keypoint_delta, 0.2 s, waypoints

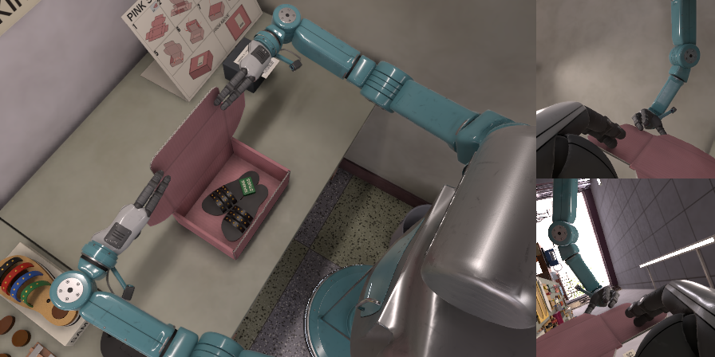R -100 760 523, -67 58 -46, -11 -69 -71, 96, tips 15 -13 123, 22 106 124, 5 106 126. L -252 759 280, 12 58 81, -60 69 -41, 96, tips 14 14 122, 21 -106 124, 4 -106 125. Base. Camera 1818, -1 92 39, 100 1 0

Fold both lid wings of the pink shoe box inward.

R500494498525513485496502505t501500501i500500500m500500500 L501493502526514484497503501t501498502i500501501m500500500 B500500500
